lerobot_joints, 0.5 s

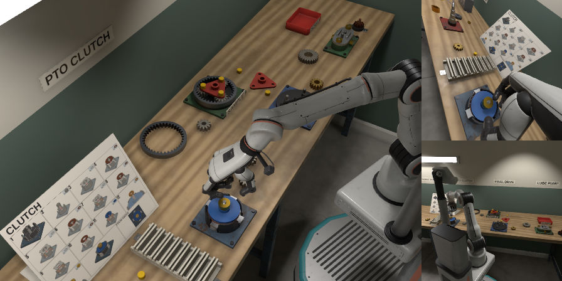R joints -66 14 91 -20 56 0, 304 576 118, -12 -11 -99, 57 80 -16, 29, tips 23 31 157, 23 100 157, 9 62 105, -14 57 93, -30 55 85. Torso joints 399. Base. Camera -320 1146 1275, 54 -42 -73, -62 -79 0
{"j1.pos": -66.0, "j2.pos": 13.7, "j3.pos": 91.0, "j4.pos": -20.1, "j5.pos": 55.8, "j6.pos": -0.2, "grip.pos": 21, "thumb_x.pos": 23.0, "thumb_y.pos": 30.9, "thumb_z.pos": 157.4, "index_x.pos": 23.3, "index_y.pos": 100.3, "index_z.pos": 156.6, "middle_x.pos": 9.2, "middle_y.pos": 62.1, "middle_z.pos": 104.9, "ring_x.pos": -14.1, "ring_y.pos": 57.2, "ring_z.pos": 93.5, "little_x.pos": -30.1, "little_y.pos": 55.5, "little_z.pos": 84.7, "t1.pos": 398.8, "forward.pos": 0.0, "left.pos": 0.0, "turn_left.pos": 0.0}

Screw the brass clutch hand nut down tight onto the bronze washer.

{"j1.pos": -63.8, "j2.pos": 12.7, "j3.pos": 99.4, "j4.pos": -1.9, "j5.pos": 34.4, "j6.pos": -18.8, "grip.pos": 20, "thumb_x.pos": 23.2, "thumb_y.pos": 33.3, "thumb_z.pos": 154.4, "index_x.pos": 23.5, "index_y.pos": 99.9, "index_z.pos": 156.2, "middle_x.pos": 9.2, "middle_y.pos": 62.2, "middle_z.pos": 104.6, "ring_x.pos": -14.2, "ring_y.pos": 57.2, "ring_z.pos": 93.6, "little_x.pos": -30.4, "little_y.pos": 55.5, "little_z.pos": 84.9, "t1.pos": 398.9, "forward.pos": 0.0, "left.pos": 0.0, "turn_left.pos": 0.0}
